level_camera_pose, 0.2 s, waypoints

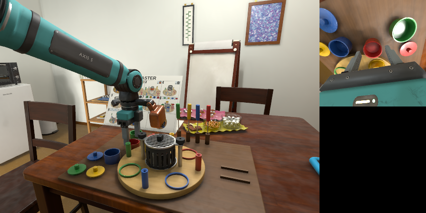R -115 301 634, 0 100 0, 39 0 92, 69. Camera 359, -1 27 96, 100 3 0
R471575408500600500539500592069

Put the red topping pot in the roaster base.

R471580409500600500539500592069
